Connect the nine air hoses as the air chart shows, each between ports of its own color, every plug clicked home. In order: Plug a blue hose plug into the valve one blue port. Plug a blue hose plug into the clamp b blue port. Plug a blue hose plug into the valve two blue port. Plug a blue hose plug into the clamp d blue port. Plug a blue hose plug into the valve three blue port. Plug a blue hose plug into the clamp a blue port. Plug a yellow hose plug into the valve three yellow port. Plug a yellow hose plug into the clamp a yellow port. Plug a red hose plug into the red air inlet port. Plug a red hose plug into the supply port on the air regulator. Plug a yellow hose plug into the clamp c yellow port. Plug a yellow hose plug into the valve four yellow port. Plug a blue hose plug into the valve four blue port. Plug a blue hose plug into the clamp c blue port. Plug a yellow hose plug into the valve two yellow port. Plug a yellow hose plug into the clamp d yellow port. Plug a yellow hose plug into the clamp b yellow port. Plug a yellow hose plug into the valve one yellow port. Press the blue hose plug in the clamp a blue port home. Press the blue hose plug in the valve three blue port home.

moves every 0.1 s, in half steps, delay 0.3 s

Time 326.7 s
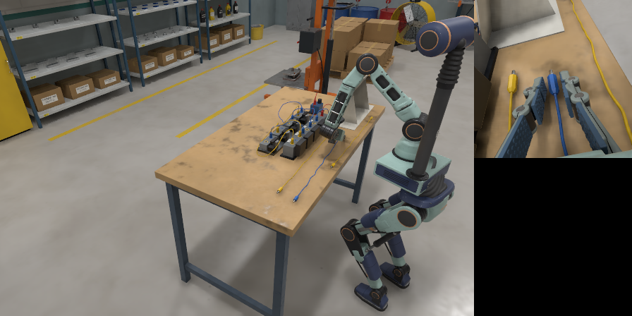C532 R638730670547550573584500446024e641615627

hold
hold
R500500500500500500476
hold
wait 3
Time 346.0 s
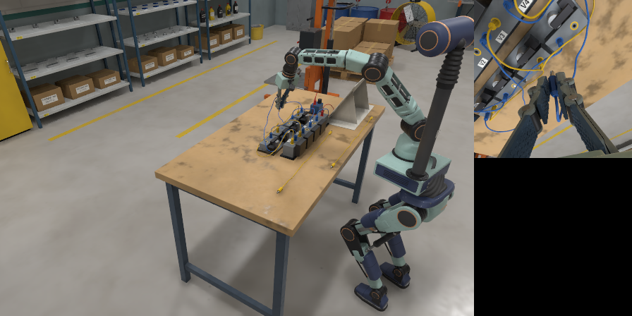C532 R550674656484594529410498457013e638609594

R527572561511472508500
R526578555509474507500
R519572537507480505500
R513560522503486505500
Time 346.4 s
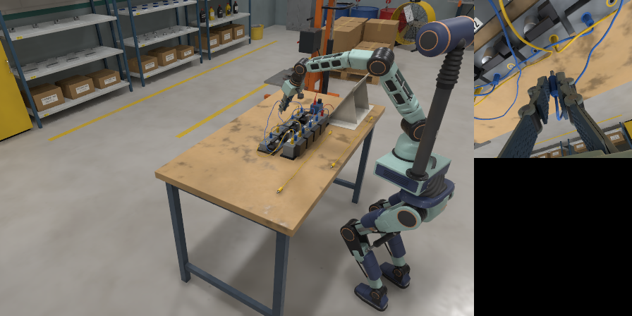C532 R557687674473590536421501439013e644604597

R506542511502494502500
R503528507
R502514500
hold
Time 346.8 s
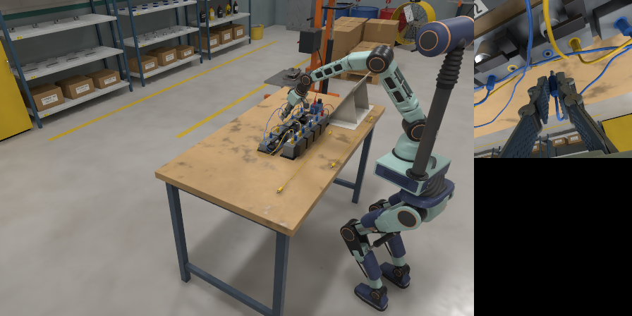C532 R561702682465587536430501429013e646603605

hold
hold
R510500498500500502500
R523504493
R523510495
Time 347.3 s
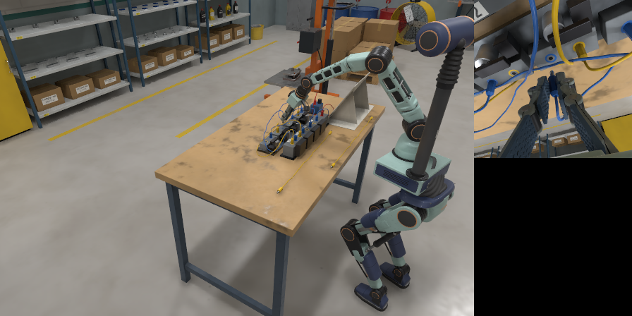C532 R561704682465587536430501429013e645604606

R513518496498500500500
R504526499
R502528500
R500522500
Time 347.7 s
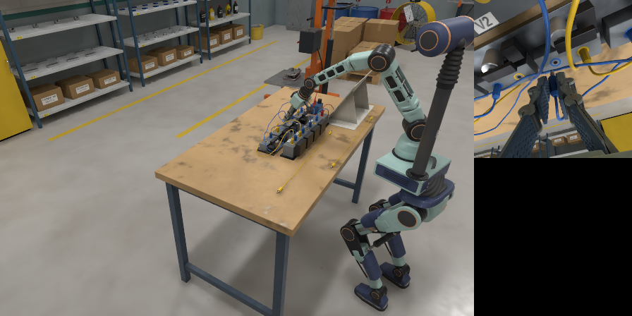C532 R565705681464586536430500429013e647602605

R496514499
R488508502
R481504505
R479500503
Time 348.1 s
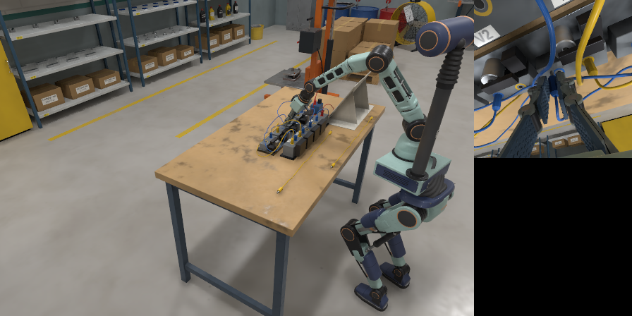C532 R565711681464587535430500429013e646604607

R481498503
R490500502
R496500501
hold
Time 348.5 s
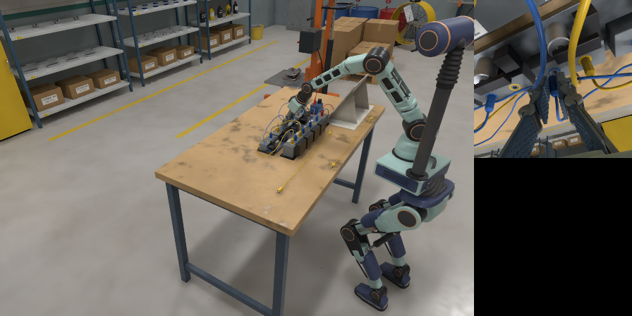C532 R562712681465587535430500429013e643606608

hold
hold
hold
hold
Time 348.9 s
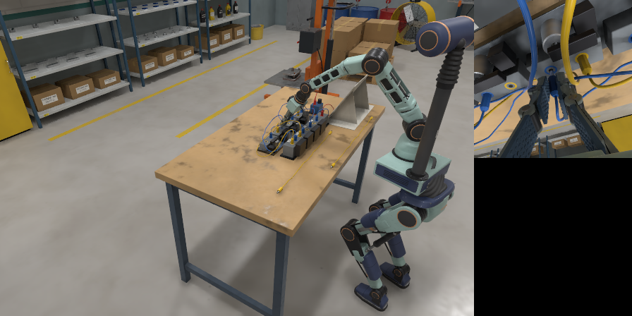C532 R560712682464587535430500429013e642607608

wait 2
R502500500502498502500
R502506500
R500510500500500500500
R500512500
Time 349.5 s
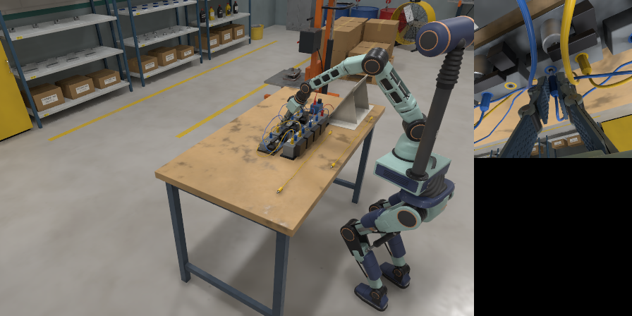C532 R560712682464587535430500429013e642607608

R500510500
R500512500
R498514500
R498516500
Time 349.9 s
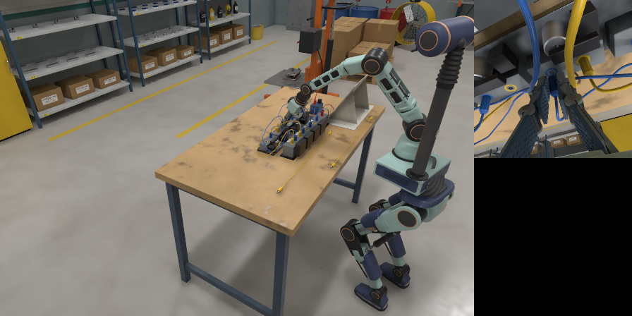C532 R560713682464586535430500428013e642607608

R498516500
R498520500
R498524500
R498526500
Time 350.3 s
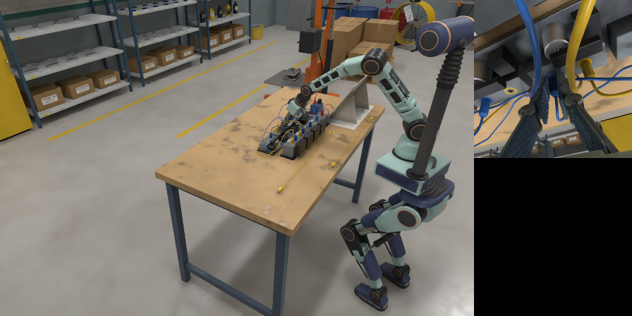C532 R560715682464586536430500428013e641607609

R498528500
R498528500
R498534500
R498538500
